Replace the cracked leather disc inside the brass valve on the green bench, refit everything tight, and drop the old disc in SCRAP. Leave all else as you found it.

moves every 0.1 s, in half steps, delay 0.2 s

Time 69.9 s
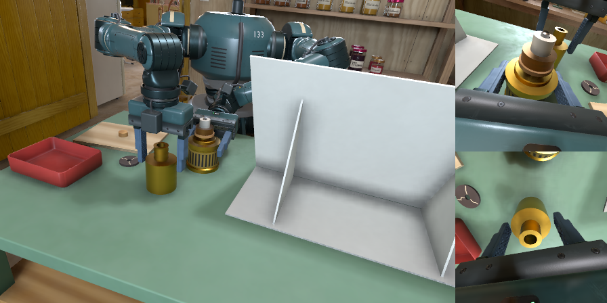C527 R475584385500600501596500471074e434533448 L492584405476524406403500525074e572535460

hold
hold
R500498500500500500479
hold
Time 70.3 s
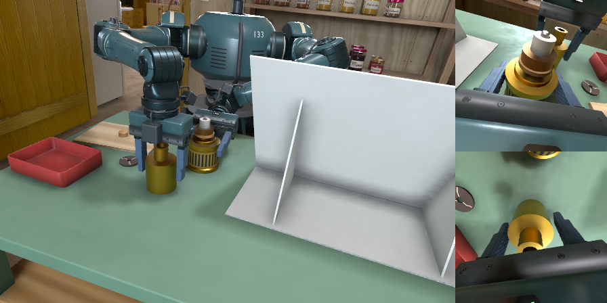C527 R475588385500600500596500471074e433535447 L492584405476525406403500525074e572535460

hold
hold
hold
hold
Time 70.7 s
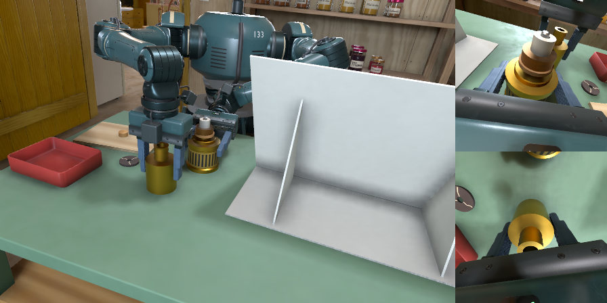C527 R475588385500600500596500471062e433535447 L492584405476524406403500525074e572535460

R500478500500492500500
R502456500500484500500
R506428505500476500500
R509410511500470500500
R516408523500466500500
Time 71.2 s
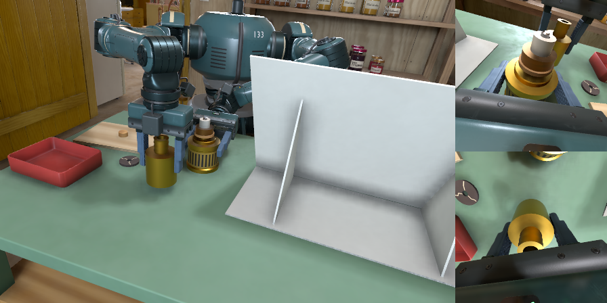C527 R475583385500600500598500479062e433533448 L492584405476524406403500525074e572535460

R525418534500466500500
R536430547500464500500
R543436557500464500500e497464510
R550444568502466500500e499466510
